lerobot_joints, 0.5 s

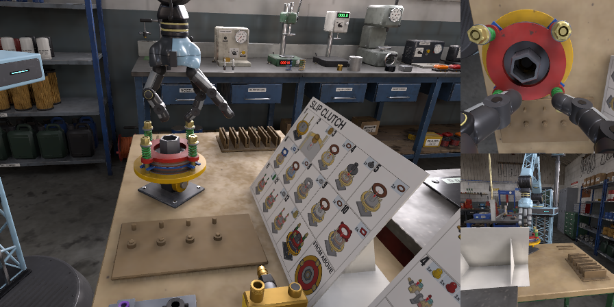R joints -10 30 1 110 0 40 -10, 663 119 1068, -1 0 -100, 93 36 -1, 34, tips 0 -30 176, 30 119 162, 0 27 178, -30 124 157. Torso joints 624. Base. Camera 991 -570 1308, -24 88 -41, 96 28 4
{"j1.pos": -10.4, "j2.pos": 30.4, "j3.pos": 0.8, "j4.pos": 110.1, "j5.pos": -0.2, "j6.pos": 40.0, "j7.pos": -10.2, "grip.pos": 22, "thumb_x.pos": 0.0, "thumb_y.pos": -30.2, "thumb_z.pos": 175.9, "index_x.pos": 30.3, "index_y.pos": 118.9, "index_z.pos": 162.1, "middle_x.pos": 0.0, "middle_y.pos": 27.3, "middle_z.pos": 178.0, "ring_x.pos": -30.3, "ring_y.pos": 123.9, "ring_z.pos": 157.2, "t1.pos": 623.8, "forward.pos": 0.0, "left.pos": 0.0, "turn_left.pos": 0.0}

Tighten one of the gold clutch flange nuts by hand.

{"j1.pos": -13.4, "j2.pos": 36.1, "j3.pos": -5.8, "j4.pos": 103.9, "j5.pos": 5.5, "j6.pos": 40.5, "j7.pos": 10.4, "grip.pos": 23, "thumb_x.pos": 0.0, "thumb_y.pos": -30.5, "thumb_z.pos": 176.0, "index_x.pos": 30.3, "index_y.pos": 124.5, "index_z.pos": 157.0, "middle_x.pos": 0.0, "middle_y.pos": 27.5, "middle_z.pos": 177.7, "ring_x.pos": -30.3, "ring_y.pos": 124.5, "ring_z.pos": 157.1, "t1.pos": 623.8, "forward.pos": 0.0, "left.pos": 0.1, "turn_left.pos": 0.0}
